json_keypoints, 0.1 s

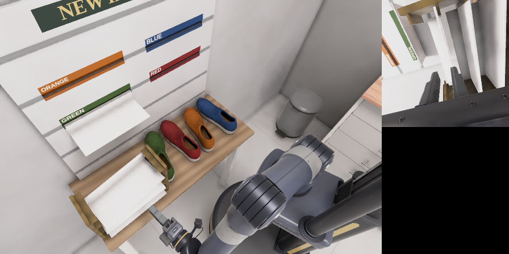R 432 389 170, 98 -21 0, 0 -1 -100, 22. Base. Camera 224 551 1006, 27 -52 -81, -86 -51 4
{"arm": {"points": [315.2, 414.0, 170.3, 432.6, 388.7, 191.0, 432.4, 388.5, 148.9]}, "base": [0.0, 0.0, 0.000]}

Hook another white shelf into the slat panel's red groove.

{"arm": {"points": [346.8, 408.0, 161.3, 464.2, 382.7, 182.0, 464.0, 382.5, 139.8]}, "base": [0.1, 0.0, 0.000]}
